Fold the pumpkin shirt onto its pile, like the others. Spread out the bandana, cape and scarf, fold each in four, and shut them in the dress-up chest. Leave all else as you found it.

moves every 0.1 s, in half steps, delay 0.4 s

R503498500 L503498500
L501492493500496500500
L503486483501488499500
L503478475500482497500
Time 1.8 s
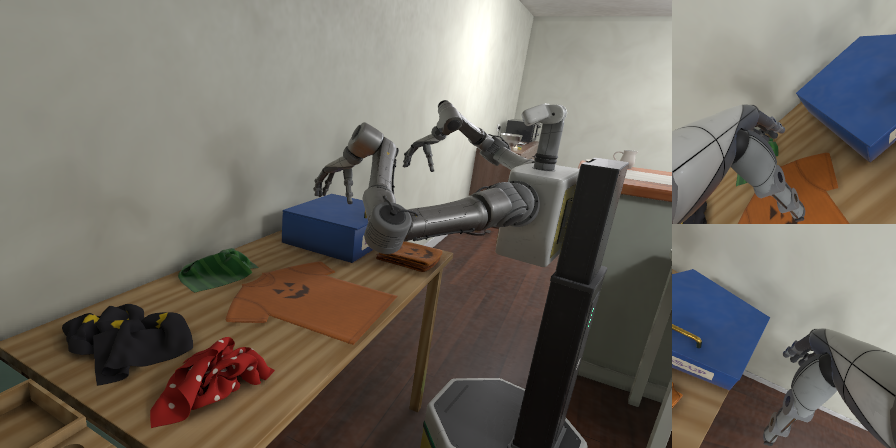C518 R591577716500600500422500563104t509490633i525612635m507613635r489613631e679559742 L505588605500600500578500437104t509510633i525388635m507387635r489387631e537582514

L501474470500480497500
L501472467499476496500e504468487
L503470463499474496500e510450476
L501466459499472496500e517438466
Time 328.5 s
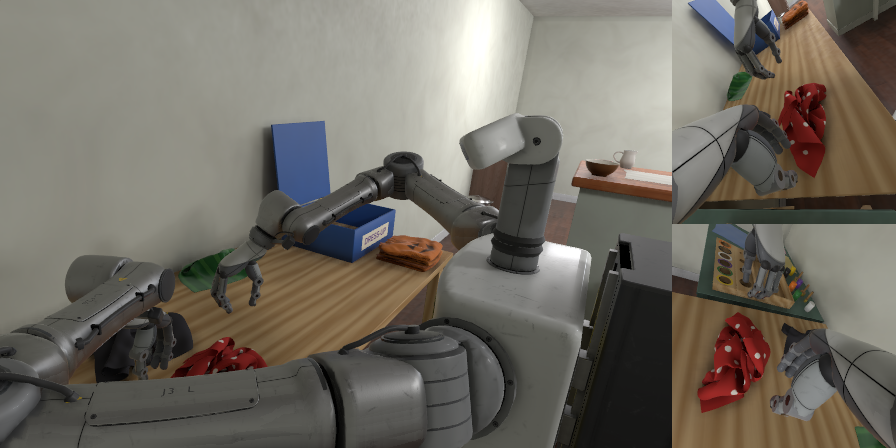C518 R451622478508600503407509465038t514524634i525577636m506578635r489579631e546551530 L423627421499600491483491402034t514475634i525424635m506424635r489423631e433567315

R541522473494508517500e531546517 L504528499506508500500t501491498i500504499m500503499r500501500
R539526472494510517500 L504532499506508500500t500501500i500502500m500501500
R537530474494510517500 L504532499507508499500t500502500
R532532476494510520500 L504532499507508499500
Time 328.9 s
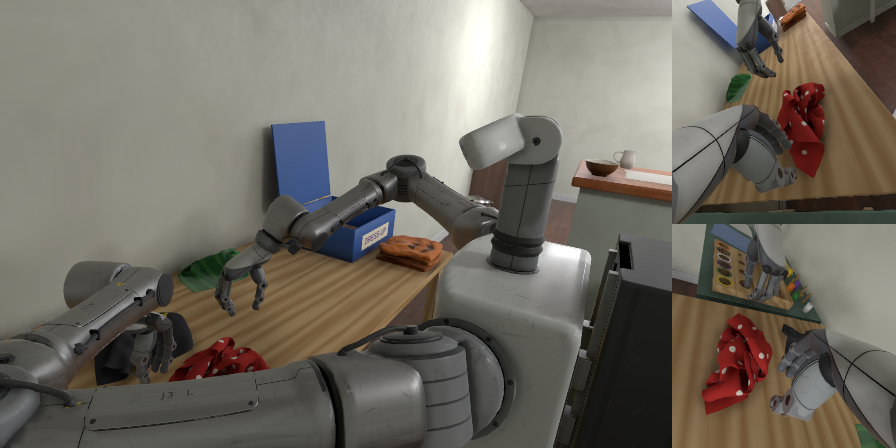C518 R455624476504600502405504468038t514524634i525577636m506578635r489579631e549554532 L423630421499600493481493402028t515470634i525426635m506425635r489426631e433568314

R528532480494510520500 L503530500507510499500
R523534483494510520500 L503532500504510499500
R515538487494508520500 L503530500504508499500
R510540490494508520500 L503530500504506499500
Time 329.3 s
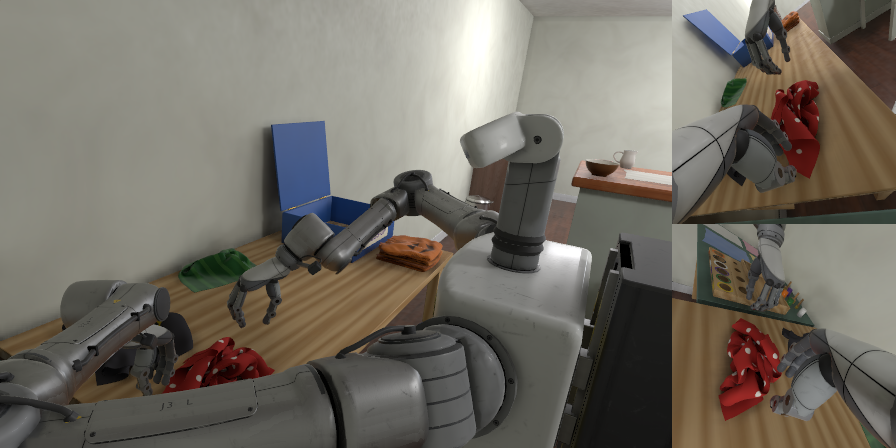C518 R462629470491600499404491474038t514524634i525577636m506578635r489579631e556565535 L424636421499600497475497403026t515470634i525428635m506427635r489426631e433573313

R506542494496510521500 L504528504
R504544496497510523500e532594487 L504530507
R506546497497508523500e534590483 L504526507e497512514
R504542499497508520500e534584480 L504522507
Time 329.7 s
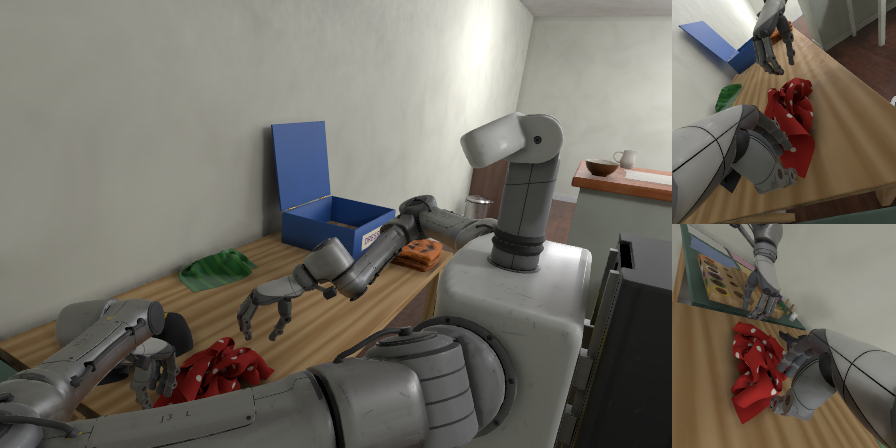C518 R465636466477597496405477482038t514524634i525577636m506578635r489579631e563583536 L424643421501600501469501405028t515471634i525427636m506427635r489426631e433578313

R503534497497506517500e528570477 L504516507
R503526497499504513500e523554480 L504514504
R501516499500502508500e511528489 L503506503
Re503512494
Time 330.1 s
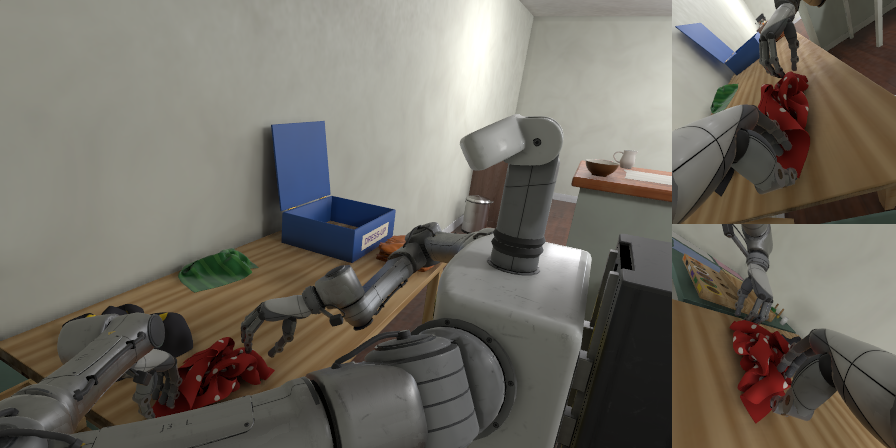C518 R466644466462592496408462489038t514524634i525577636m506578635r489578631e570601534 L425650422501600502467502406028t515471634i525427636m506427635r489426631e433581315

hold
L501498499
hold
hold
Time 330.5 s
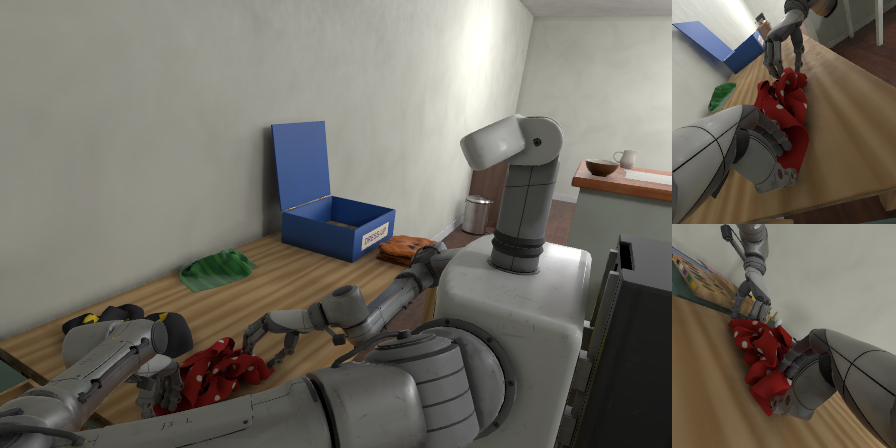C518 R466650465453588496412453492038t514524634i525577636m506578635r489578631e575612531 L425653423501600502467502406028t515471634i525427636m506427635r489426631e433583316

L501498499
hold
hold
L501498499
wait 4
L501502499
L501504499
L503506500
L501506501
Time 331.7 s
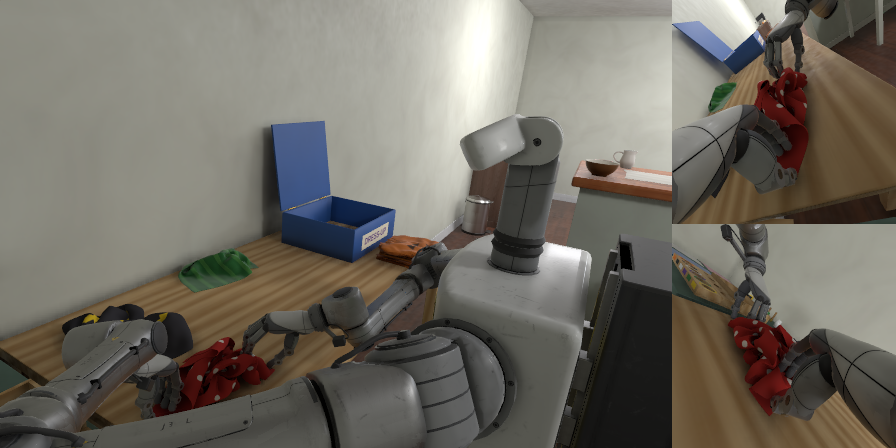C518 R466650465453588496412453492038t514524634i525577636m506578635r489578631e575612530 L425653423501600502467502406028t515471634i525427636m506427635r489426631e433583316

L500506500
L501508499
L501506499t500500501
hold
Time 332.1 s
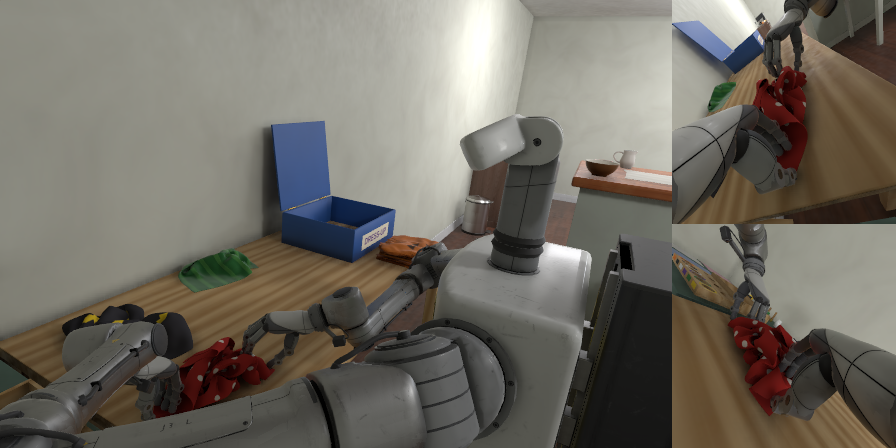C518 R466650465453588496412453492038t514524634i525577636m506578635r489578631e575612530 L425654423501600502467503406028t515471634i525427636m506427635r489427631e433583316

hold
hold
Lt500501500
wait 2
Lt500497500i500504500m500503500r500503500
Lt501496500i500505500m500505500r500504500
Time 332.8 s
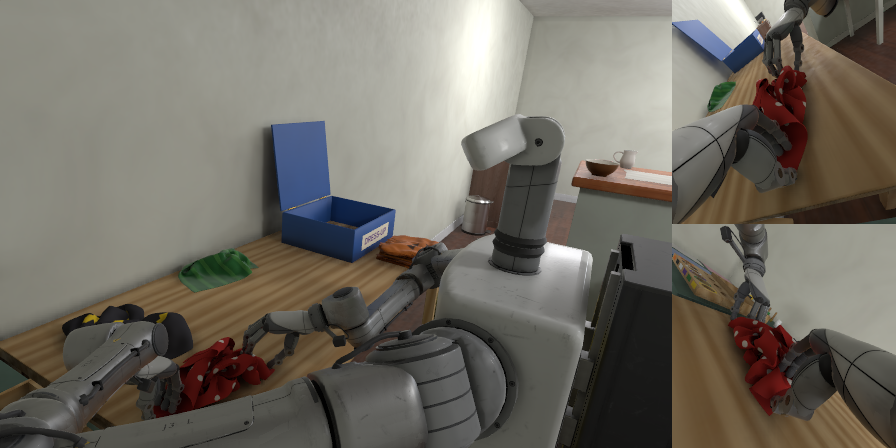C518 R466650465453588496412453492038t514524634i525577636m506578635r489578631e575613530 L425654423501600502467502405028t515471634i525427636m506427635r489427631e433583317

Li500506500r500505500
L501506499t501495500i500506500m500505500r500505500
Li500506500m500505500r500504500
L503504500t501495500i500506500m500505500r500505500
Lt501494500i500506500m500505500r500505500
Lt501493500i500506500m500505500r500505500
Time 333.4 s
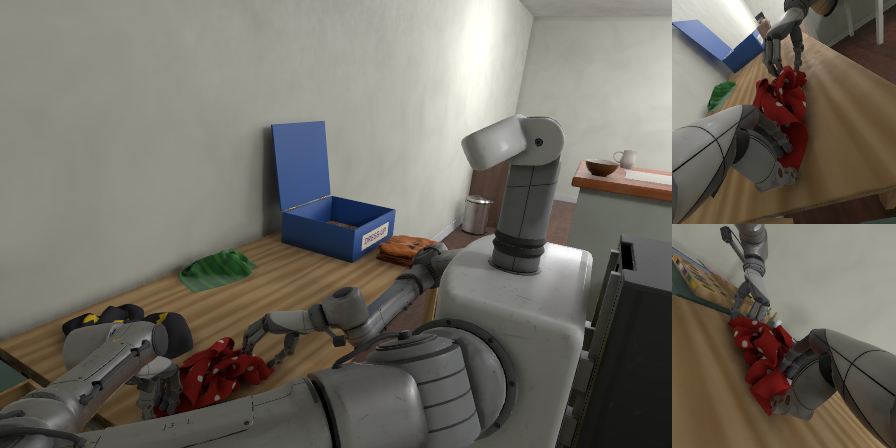C518 R466650465453588496412453492038t514524634i525577636m506578635r489578631e575613530 L425654423501600502467502405023t515470634i525432636m506431635r489430631e433583317

Lt501492499i500507499m500505500r500505500
Lt501491499i500507499m500505500r500505500
Lt501492499i500506499m500505500r500505500
Lm500505500r500505500
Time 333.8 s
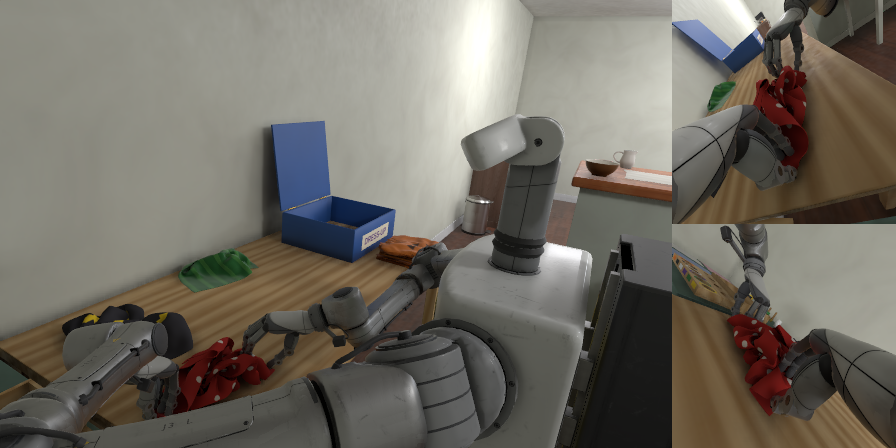C518 R466650465453588496412453492038t514524634i525577636m506578635r489578631e575613530 L425654423501600502467502405014t515469635i525439636m506437635r489437631e433583316

Lt501494500m500505500r500505500
Lt501493500m500505500r500504500
Lt501492499
Lt501489497i499505498m500503498
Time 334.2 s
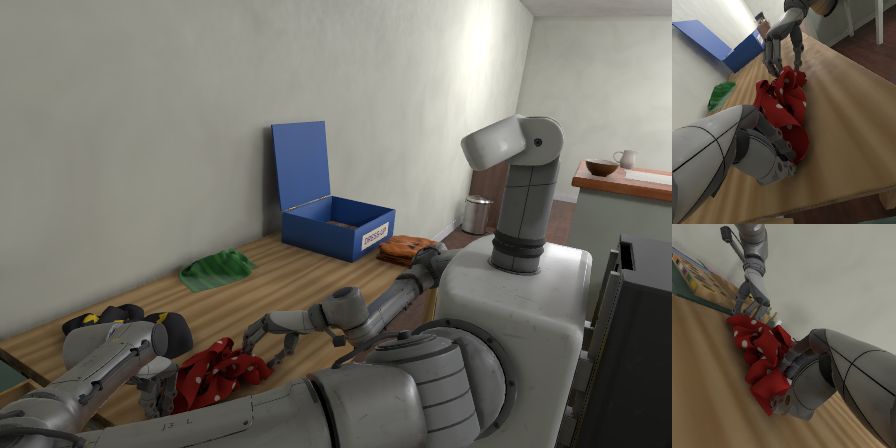C518 R466650465453588496412453492038t514524634i525577636m506578635r489578631e575612530 L425654423501600502467502406001t516462635i525447635m506443635r489443631e433583316

L501506499t503472489i496513494m499508495
Lt506458479i493521489m499512493
Lt507453474i492524487m499514492
L503504500t506455475
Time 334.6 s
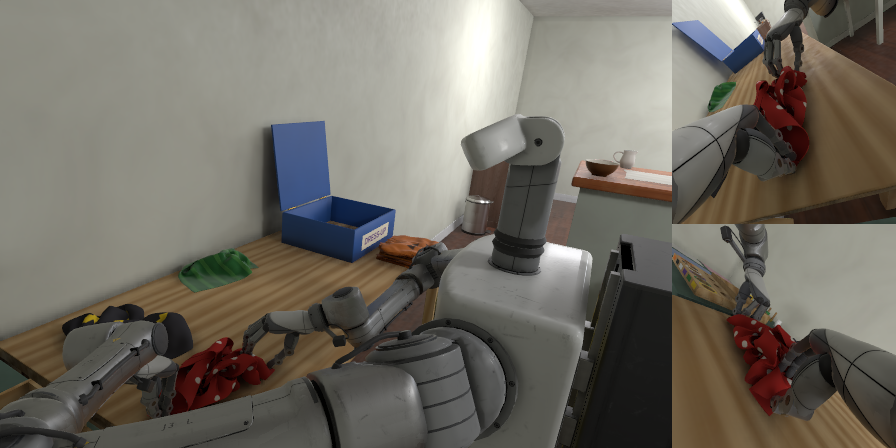C518 R466650465453588496412453492038t514524634i525577636m506578635r489578631e575612530 L425654423501600502467502406000t517461636i526447635m507447636r489448631e433583316

Lt506456475
Lt506457475
L501506499t506457475i491526486
Lt506459476
Lt505461476
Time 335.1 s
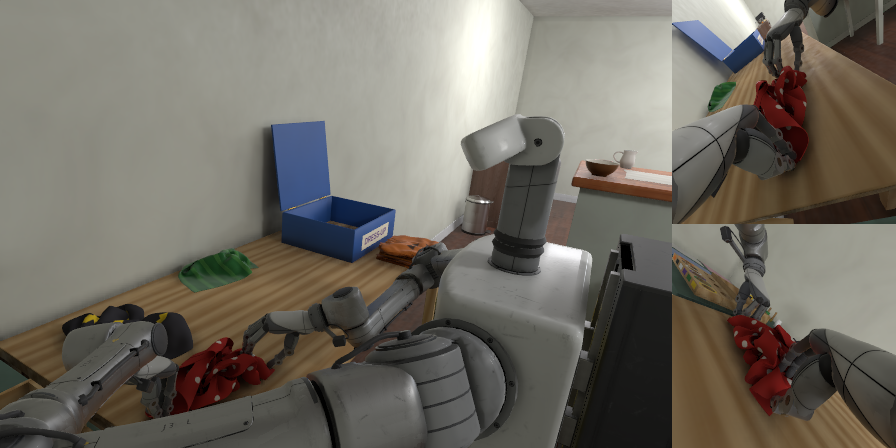C518 R466650465453588496412453492038t514524634i525577636m506578635r489578631e575612530 L425654423501600502467502405000t517457635i526447635m505451634r489448631e433583316

Lt505461476
Lt505461476
Lt505461477
L503506497t505461477
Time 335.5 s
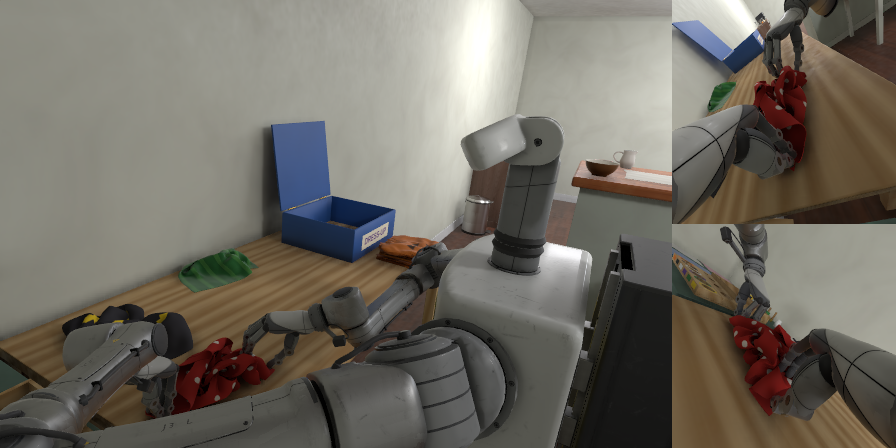C518 R466650465453588496412453492038t514524634i525577636m506578635r489578631e575612530 L425654423501600502467502406000t518453634i527445636m505450634r489448631e433584317

Lt505461477
Lt505461477
L501504499t505461477
Lt505461477
Lt505461477
Lt505461477
Lt505461477
Lt505461477
R501500499 Lt505461477
R501502499500502500500 Lt505461477
R500504497 Lt505461477
R500504497 Lt505461477
R501502499499500499500 Lt505461477
Lt505461477
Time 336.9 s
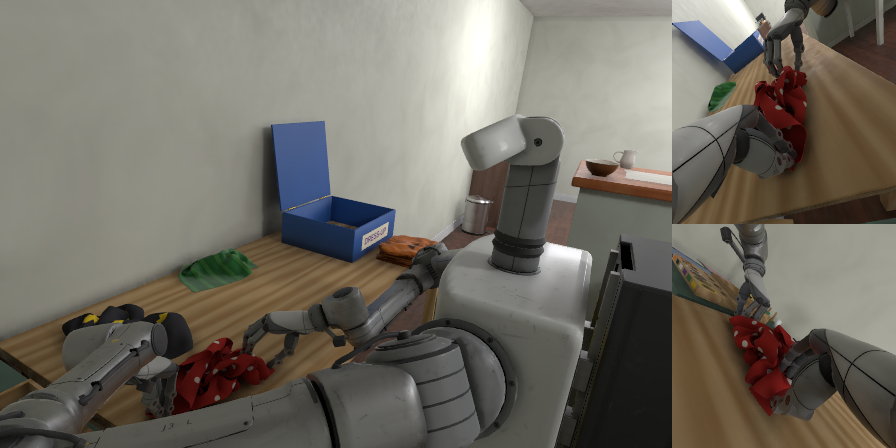C518 R466650465453588496412453492038t514524634i525577636m506578635r489578631e575613530 L425654423501600502467503405000t518453634i527445636m505450634r489448631e433584316

Lt505461477
Lt505461477
Lt505461477
R500500500 Lt505461477
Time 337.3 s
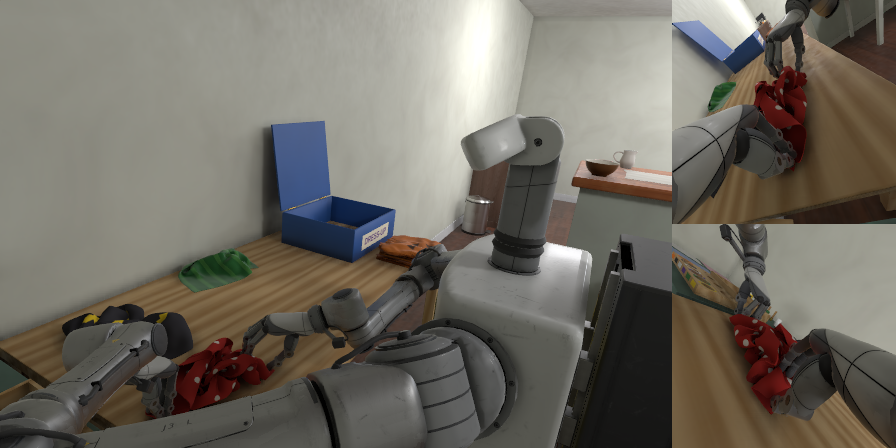C518 R466651465454588496412453493037t514524634i525577636m506578635r489578631e575613530 L425654423501600502467503405000t518453634i527445636m505450634r489448631e433584316

R503504500501498501500 Lt505461477
R506504503t500499501 Lt505461477
R509504506500498497500t500498501 Lt505461477
R513504510500496492500t499496501 Lt505461477
R518504515501496490500t499494501 Lt505461477
R523504517501496490500 Lt505461477
R521504515501494487500t499492501 Lt505461477
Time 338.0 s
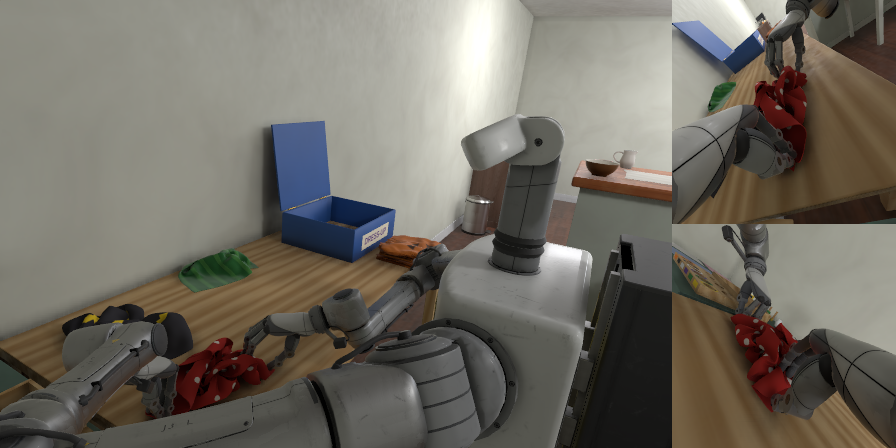C518 R466651465453588496412453492035t515527634i525577636m506578635r489578631e576613530 L425654423501600502467503405000t518453634i527445636m505450634r489448631e433584316

R520504514503494483500 Lt505461477
R517504514503494483500t498491501 Lt505461477
R514504511503494486500t498490501 Lt505461477
R514504508503496489500 Lt505461477
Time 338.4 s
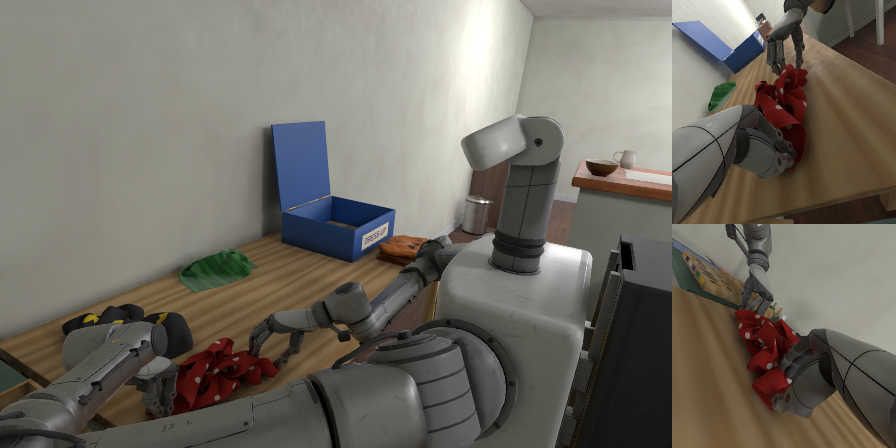C518 R470652468460591495409459489034t515528634i525577636m506578635r489578631e578608533 L425654423501600502467503405000t518453634i527445636m505450635r489448631e433584316

R510504507500498492500t498490501 Lt505461477
Lt505461477
Rt498491500 Lt505461477
Lt505461477
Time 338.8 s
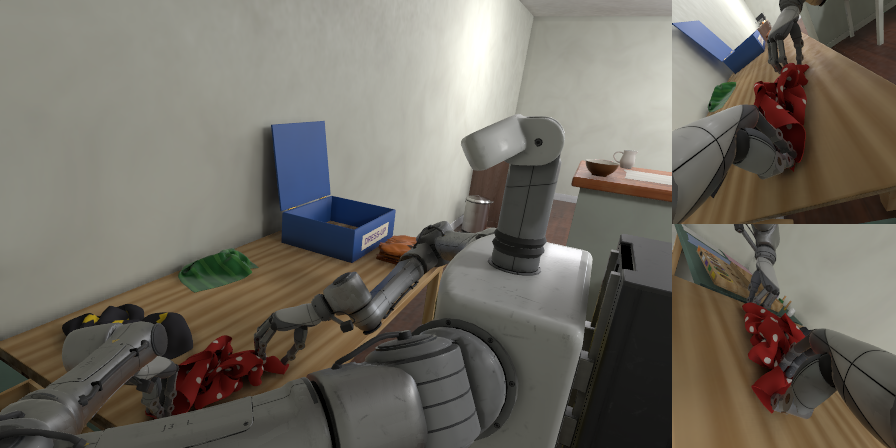C518 R473652470470595495406469484036t515526634i525577636m506578635r489578631e577598536 L425654423501600502467503405000t518453634i527445636m505450635r489448631e433584316

Lt505461477
L501498499t505461477
L501496499t505461477
L501492499t505461477
Rt499494501 L503482497t505461477
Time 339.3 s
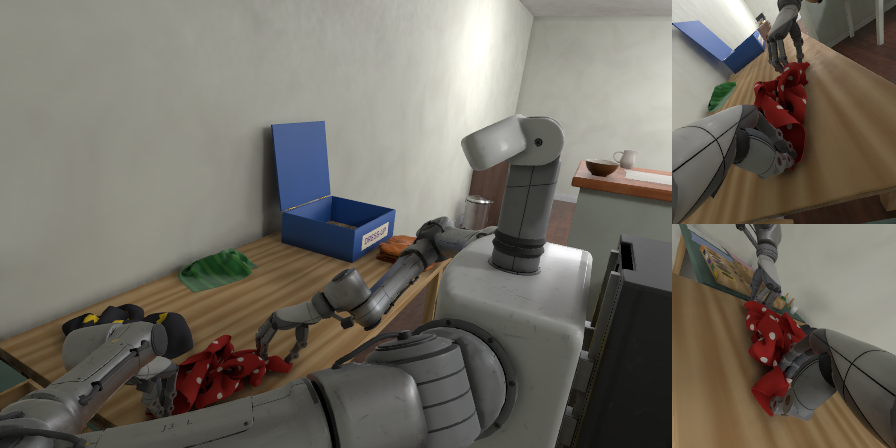C518 R474652471472596495405472484039t514523634i525577636m506578635r489578631e577595536 L425654423501600502467503405000t518453634i527445636m505450635r489448631e433584316

Rt499499501i500497500m500499500r500498500 L503474497t505461477
Rt500506499i500495499m500498499r500494500 L501468499499496501500t505461477
Rt500508499i500494499m500497499r500493500 L499466499499494501500t505461477
Rt500506499r500494500 L497466497499492501500t505461477
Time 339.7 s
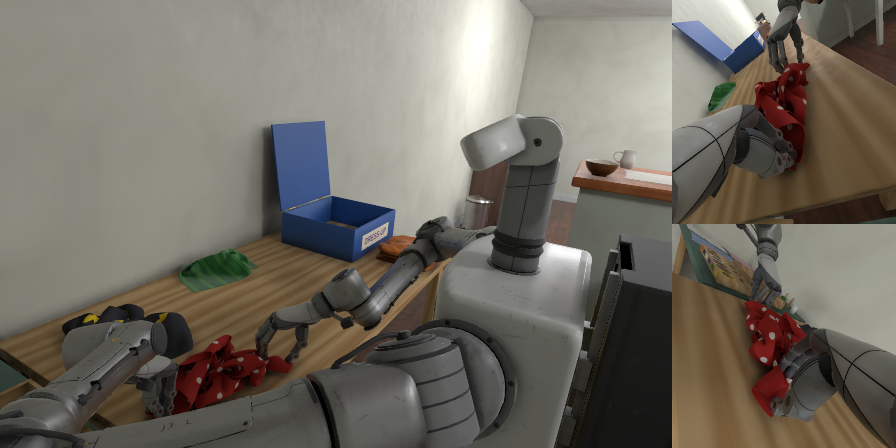C518 R474652471473596495405472484039t514522634i525577636m506578635r489578631e577595537 L425653423501600502467502406000t518453634i527445636m505450635r489448631e433583316

Rt500501500i500499500m500498500 L494470494497492500500t505461477
Rr500497500 L494474494t505461477
Rt499498500 L497480497499496501500t505461477
L499488499t505461477
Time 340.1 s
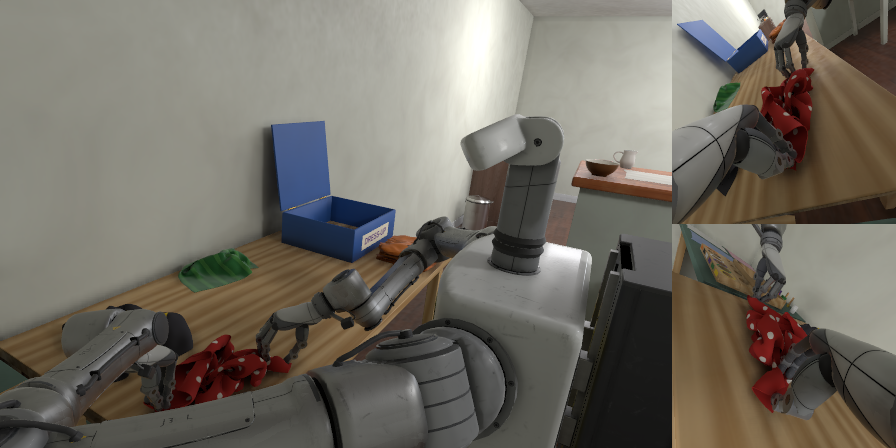C518 R474652471473596495405472484029t515529633i525572635m506575635r489572631e577595536 L424647423500600502470501405000t518453634i527445636m505450635r489448631e433580315

Rt499497501r500499500 Lt505461477
Lt505461477
Lt505461477
Lt505461477
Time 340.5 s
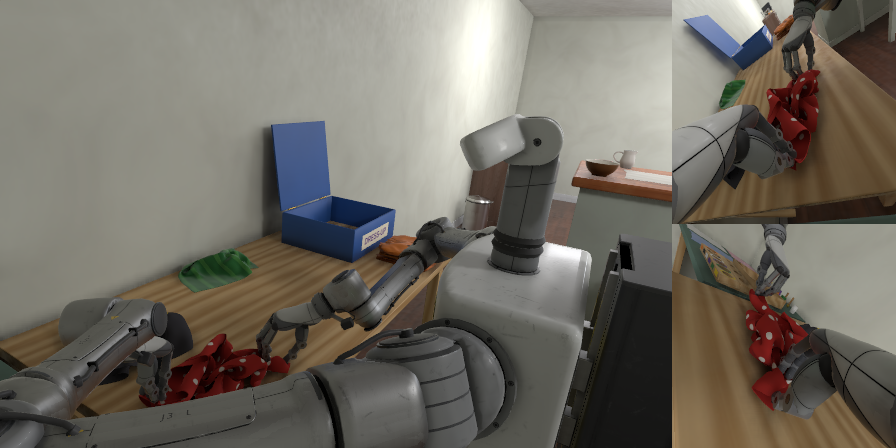C518 R474652471473596495405472484028t515529633i525572635m506574635r489569631e577596536 L423642422499600500474500403000t518453634i527445636m505450635r489448631e433577314

R501502499503494494500t498492502i500506502m500505502r500507502 Lt505461477
R499504496503486489500t496478502i500521502m500520502r500518503 Lt505461477
R496506496503486486500t495467501i500533501m500531501r500533501 Lt505461477
R494508497504494484500t494466499i500528498m500526499r500528500 Lt505461477
R496510499504500487500t495464496m500515498 Lt505461477
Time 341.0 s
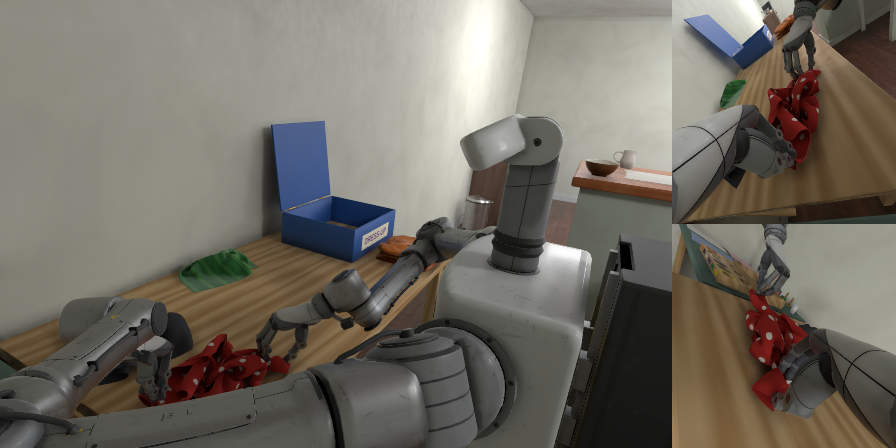C518 R474652471473596495405472483028t515529633i525572635m506574635r489568631e577596536 L423642422499600500474500403000t518453634i527445636m505450635r489448631e433576314

R496512499501500490500t495467494r500510498 Lt505461477
R497512500t496473493i500502500 Lt505461477
R497508500501500499500t498483494 Lt505461477
R497504497501500499500t499493497 Lt505461477
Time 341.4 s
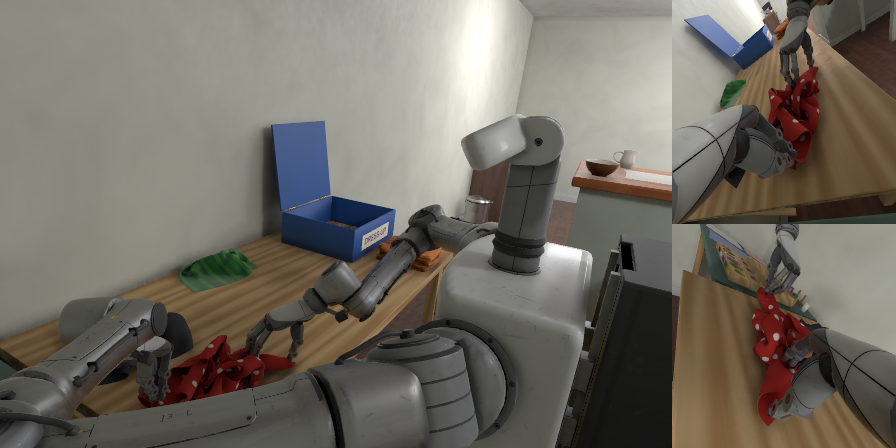C518 R473652470483598496404483476079t512510636i525605636m506605636r489601633e570588537 L423642422499600500474500403000t518453634i527445636m505450635r489448631e433576314

R496502496t500499500 Lt505461477
R496500496500500500500t501504502 Lt505461477
R496500496t501508503 Lt505461477
R494500497499500499500t501512504i500498500m500498500r500499500 Lt505461477
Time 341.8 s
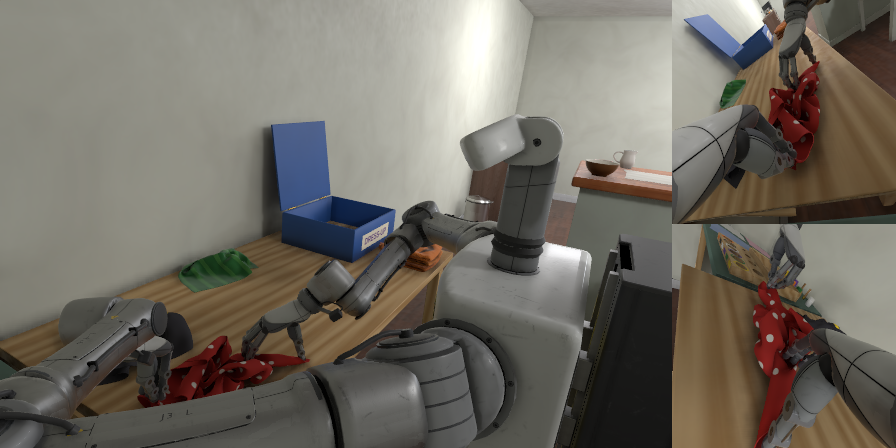C518 R472653470488599498404488476104t507480629i525609636m506608635r489608632e566585537 L423642422499600500474500403000t518453634i527445636m505450635r489448631e433577314

R494500497t501520506i500494501m500496500r500495500 Lt505461477
R494500497500500500500t501524506i500490501m500493500r500493500 Lt505461477
R493502496t501517504i500494500m500495500r500494500 Lt505461477
R493504496500500500500t500509502i500499500m500498500 Lt505461477
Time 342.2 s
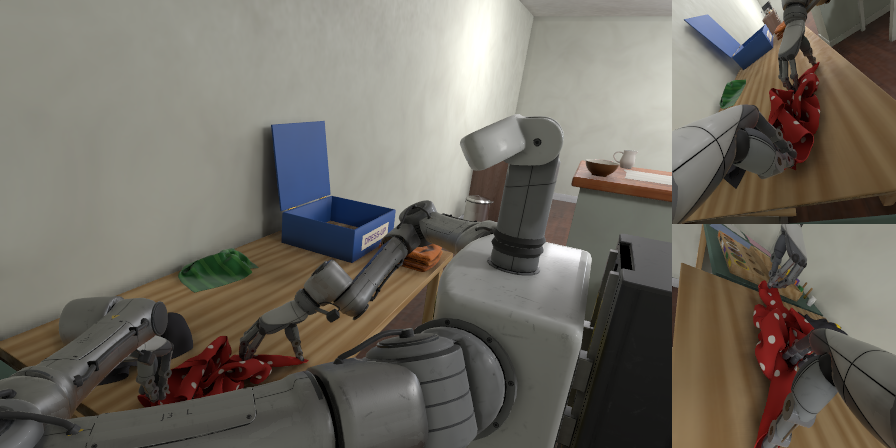C518 R471653469489599498404489476104t508482630i525608636m506608635r489608632e563585536 L423642422499600500474500403000t518453634i527445636m505450635r489448631e433576314

R494504497500500500500t500504500r500497500 Lt505461477
R494504497t500502500i500502500 Lt505461477
R494502497t500502500 Lt505461477
R493502496500500500500t500502500i500501499 Lt505461477
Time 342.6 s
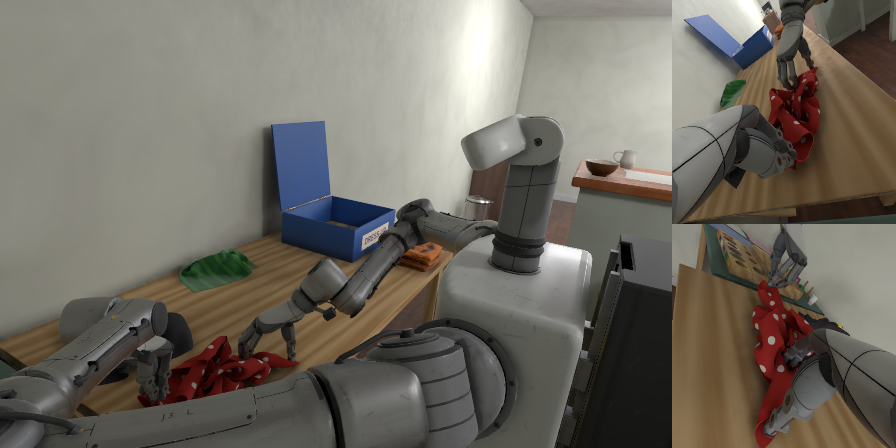C518 R470653469491600498403491476087t510497635i525599636m506602635r489601632e561584536 L423642422499600500474500403000t518453634i527445636m505450635r489448631e433576314

R493502496t500502500i500502499 Lt505461477
R494502497r500499500 Lt505461477
R494500497i500501500r500498500 Lt505461477
R494500497i500499500 Lt505461477
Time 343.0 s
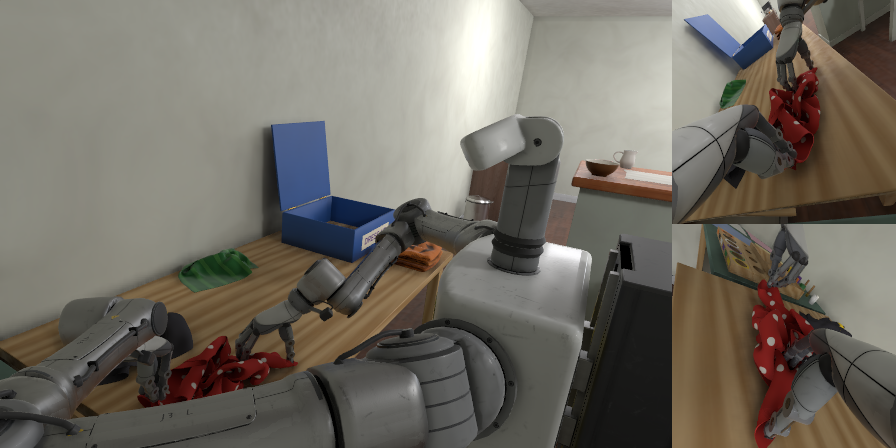C518 R468653468492600498403492476091t509495634i525601636m506602635r489599632e559583536 L423642422499600500474500403000t518453634i527445636m505450635r489448631e433577314

R494500497i500499500 Lt505461477
R497500497500500500500 Lt505461477
R499500499 Lt505461477
Lt505461477
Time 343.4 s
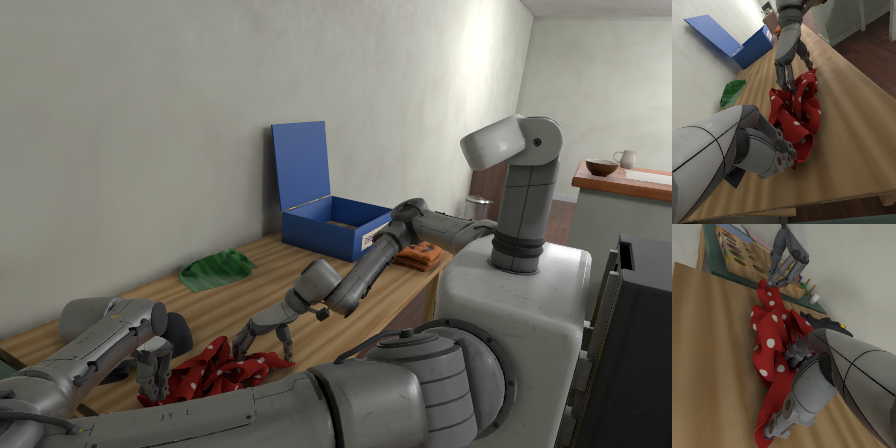C518 R467653468493600498403493476092t509494633i525603635m506602635r489598632e557583535 L423642422499600500474500403000t518453634i527445636m505450635r489448631e433577314

Lt505461477
Lt505461477
Lt505461477
Lt505461477
Lt505461477
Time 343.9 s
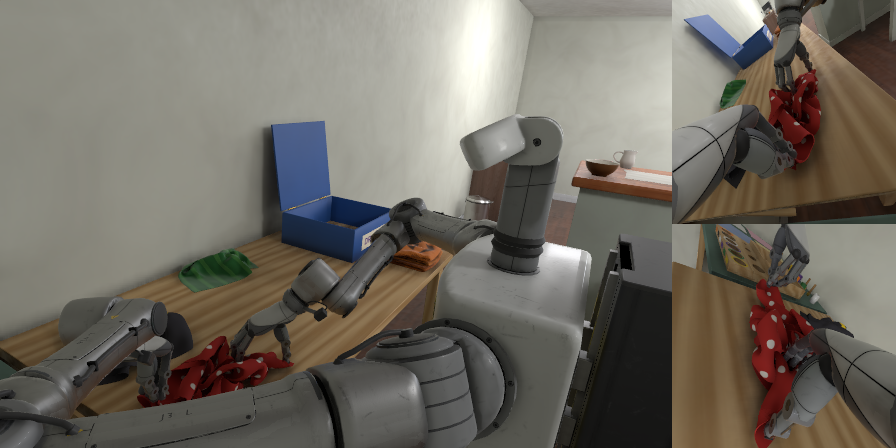C518 R466653468493600499403493476091t509494634i525602635m506601635r488597632e556583535 L423642422499600500474500403000t518453634i527445636m505450635r489448631e433576314

R501500499500500503500t500504501i500499500m500499500 Lt505461477
R506496500497500511500t500517502i500492501m500495500 Lt505461477
R513492504494500520500t501534501i499483501m500491500 Lt505461477
R516490504493500524500t503549495i499475499m500487499r500499500 Lt505461477
R513492504494500523500t502541492i499478498m500487499r500496500 Lt505461477
R510494501496500518500t504537484i499471492m500474496r500493500 Lt505461477
R510496501497500514500t501522489i499476493m500476497r500491500 Lt505461477
